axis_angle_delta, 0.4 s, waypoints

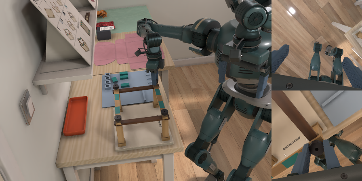R 333 -273 163, 0 0 -100, -85 -52 0, 27. L 449 214 398, 0 0 -100, 0 -100 0, 110. Base. Camera 1086 547 840, -51 -66 -55, -76 65 -8

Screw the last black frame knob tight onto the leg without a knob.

right position: 0.1 0.1 0.0; rotation: 0.00 0.00 -1.00 43.0; gripper: 0.0
left position: 0.0 0.0 0.0
base: 0.0 0.0 0.0
